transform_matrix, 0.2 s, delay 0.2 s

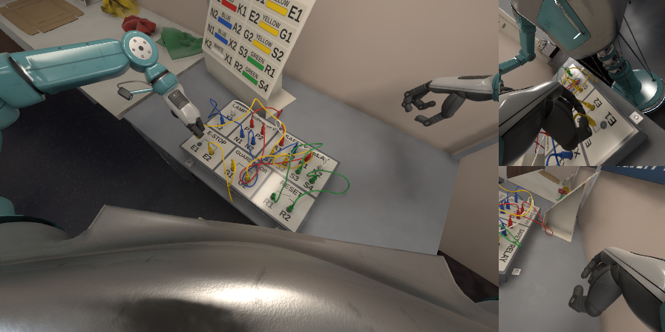R 504 -378 1008, -8 15 -98, 87 50 0, 9, tips 18 30 107, 18 64 108, 6 43 74. L 416 214 938, 4 -6 -100, 54 84 -3, 0, tips 17 -36 107, 20 -53 109, 7 -45 62. Base. Camera 126 9 1353, 44 6 -90, 14 -99 0
right matrix: -0.493 0.866 -0.084 0.504 0.853 0.500 0.152 -0.378 0.174 0.003 -0.985 1.008; gripper: 0.009; thumb: 0.018 0.030 0.107; index: 0.018 0.064 0.108; middle: 0.006 0.043 0.074
left matrix: -0.841 0.539 0.043 0.416 0.536 0.842 -0.061 0.214 -0.068 -0.028 -0.997 0.938; gripper: 0.000; thumb: 0.017 -0.036 0.107; index: 0.020 -0.053 0.109; middle: 0.007 -0.045 0.062
base: 0.000 0.000 0.000

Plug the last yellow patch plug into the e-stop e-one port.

right matrix: -0.493 0.866 -0.084 0.504 0.853 0.500 0.152 -0.378 0.174 0.004 -0.985 1.008; index: 0.017 0.064 0.108
left matrix: -0.838 0.544 0.046 0.416 0.541 0.839 -0.060 0.215 -0.071 -0.025 -0.997 0.930; thumb: 0.019 -0.047 0.101; index: 0.021 -0.042 0.101; middle: 0.007 -0.045 0.063
